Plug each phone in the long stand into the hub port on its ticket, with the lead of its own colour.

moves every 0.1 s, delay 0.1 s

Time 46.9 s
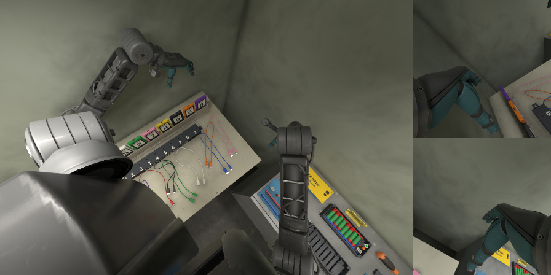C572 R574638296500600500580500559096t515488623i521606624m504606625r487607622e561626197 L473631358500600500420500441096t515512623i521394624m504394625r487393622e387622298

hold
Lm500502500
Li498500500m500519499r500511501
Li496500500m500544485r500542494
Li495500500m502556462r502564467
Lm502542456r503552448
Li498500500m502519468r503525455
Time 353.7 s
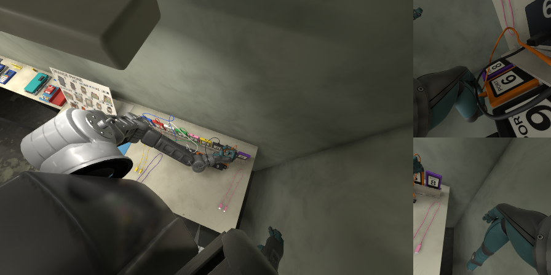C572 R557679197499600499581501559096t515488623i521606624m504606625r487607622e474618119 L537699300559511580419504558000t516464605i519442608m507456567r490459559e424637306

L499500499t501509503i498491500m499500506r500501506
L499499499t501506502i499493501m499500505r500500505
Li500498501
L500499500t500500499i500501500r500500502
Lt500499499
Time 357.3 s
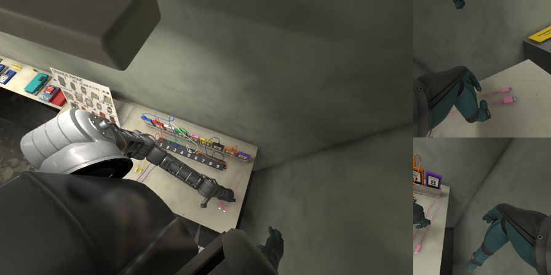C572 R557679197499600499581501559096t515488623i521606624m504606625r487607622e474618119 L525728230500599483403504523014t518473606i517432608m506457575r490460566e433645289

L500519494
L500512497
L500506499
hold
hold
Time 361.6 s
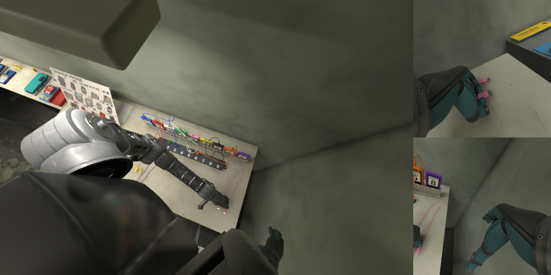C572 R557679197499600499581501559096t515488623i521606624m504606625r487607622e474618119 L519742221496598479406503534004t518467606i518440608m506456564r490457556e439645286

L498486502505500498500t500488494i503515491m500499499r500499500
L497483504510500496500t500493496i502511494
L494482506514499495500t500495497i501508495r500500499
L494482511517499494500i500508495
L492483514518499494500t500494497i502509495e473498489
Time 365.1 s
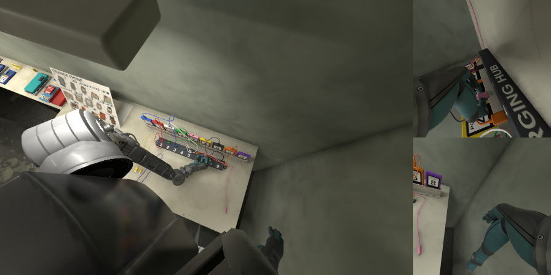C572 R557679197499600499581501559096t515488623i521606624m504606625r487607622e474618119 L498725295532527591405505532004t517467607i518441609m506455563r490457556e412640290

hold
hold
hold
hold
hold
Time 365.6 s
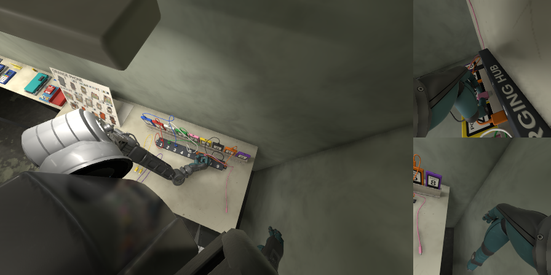C572 R557679197499600499581501559096t515488623i521606624m504606625r487607622e474618119 L498725295532527591405505532004t517467607i518441609m506455563r490457556e412640290

hold
hold
L500502500500498499500
L499504499499497498500
L500505498
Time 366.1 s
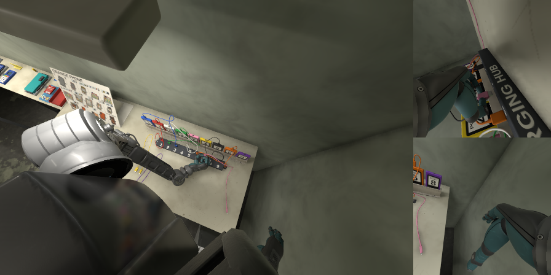C572 R557679197499600499581501559096t515488623i521606624m504606625r487607622e474618119 L498726295530527591405507530004t517467607i518441609m506455563r490457556e413641288

L500505499
L500505500
L499505499
Lt501492496i502511494
Lt502491495i502512493
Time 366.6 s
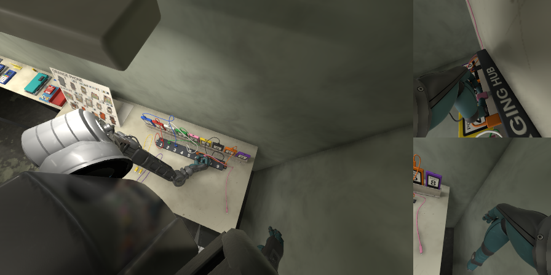C572 R557679197499600499581501559096t515488623i521606624m504606625r487607622e474618119 L498728294530527591405508529004t516467606i518441609m506455563r490457556e414642287

Lt503489494i503513492
Lt503487493i503515491
Lt503486493i503516491
Lt503485492i502517489
hold
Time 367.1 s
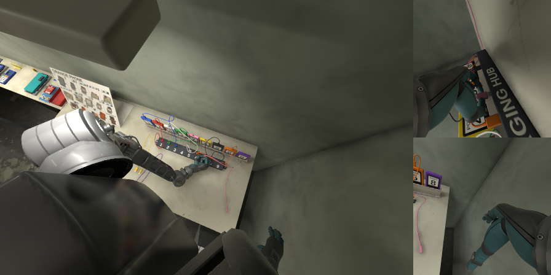C572 R557679197499600499581501559096t515488623i521606624m504606625r487607622e474618119 L498728294530527591405508529004t516467606i520441609m506455563r490457556e414642287

Lt504485492
hold
hold
L501498501
L502494501
L501493501i504517490
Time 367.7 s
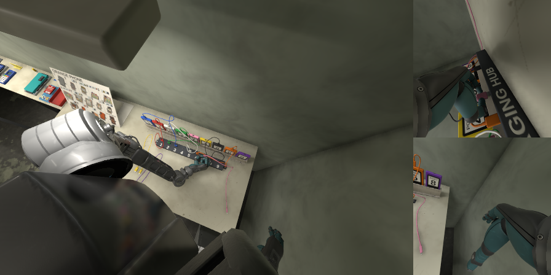C572 R557679197499600499581501559096t515488623i521606624m504606625r487607622e474618119 L498727295530528591405507529004t517467607i518441609m506455563r490457556e414641288

L500496500t501489494i503512493
Lt500493496i502509496
hold
hold
hold
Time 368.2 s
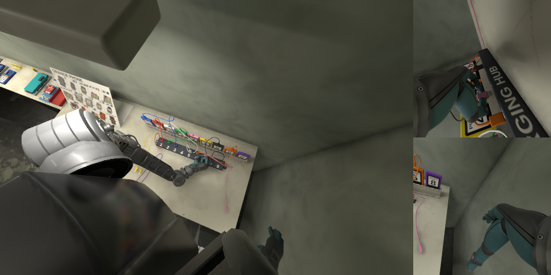C572 R557679197499600499581501559096t515488623i521606624m504606625r487607622e474618119 L498726295530527591405507529004t518467607i519441609m506455563r490457556e413641288

hold
L499500500500502500500
L498501500499503500500
L498503500499503500500
L500504499
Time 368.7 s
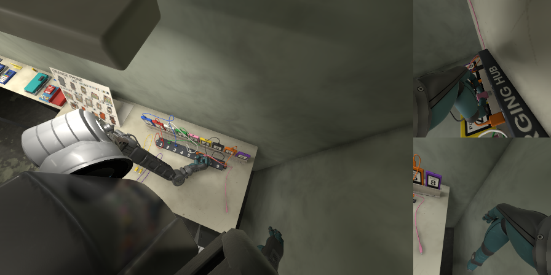C572 R557679197499600499581501559096t515488623i521606624m504606625r487607622e474618119 L498726295532528590405507532004t518467607i519441609m506455563r490457556e412641289

L500505499
L500505500
hold
L499502500t501491496i501511494
Lt502490495i502512493
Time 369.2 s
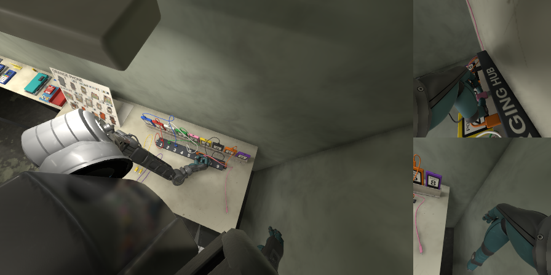C572 R557679197499600499581501559096t515488623i521606624m504606625r487607622e474618119 L498728294533528590406508532004t516467606i519441609m506455563r490457556e414641288

Lt503488494i503514492
Lt503487493i503515491
Lt503485492i501516489
Li498517489
hold
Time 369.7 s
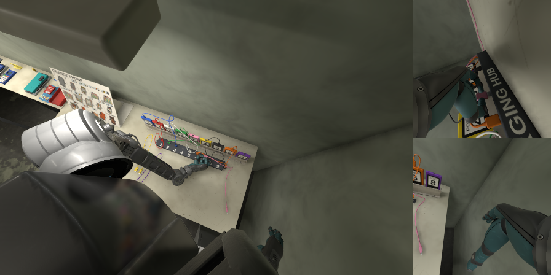C572 R557679197499600499581501559096t515488623i521606624m504606625r487607622e474618119 L498728294533528590406508532004t516467606i519441609m506455563r490457556e413641289

Li503517489
hold
hold
hold
L500500500
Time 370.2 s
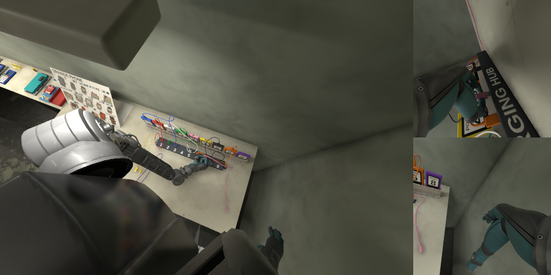C572 R557679197499600499581501559096t515488623i521606624m504606625r487607622e474618119 L498728294533528590406508532004t516467606i518441609m506455563r490457556e414641288

L501497500
L502493501t504487493i503515490
L501493501t503491496i502511494
Lt503493497i502509495
L500499500
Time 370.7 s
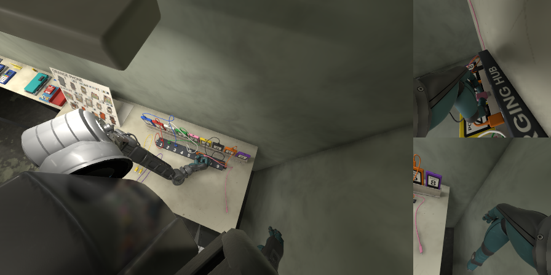C572 R557679197499600499581501559096t515488623i521606624m504606625r487607622e474618119 L498726295533528590406508532004t517467606i518441609m506455563r490457556e412640290

Li501509495
hold
hold
hold
hold
